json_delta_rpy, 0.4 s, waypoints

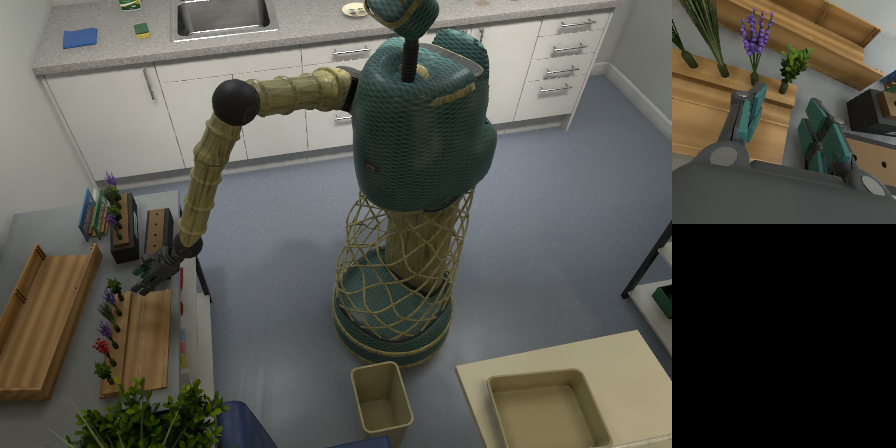R 890 -345 109, 62 -46 -64, -59 -80 0, 53. Base. Camera 1157 790 1463, -47 -47 -74, -69 72 -2

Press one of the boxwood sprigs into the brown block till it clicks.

{"arm": {"position": {"x": 3.7, "y": -0.8, "z": -0.9}}}
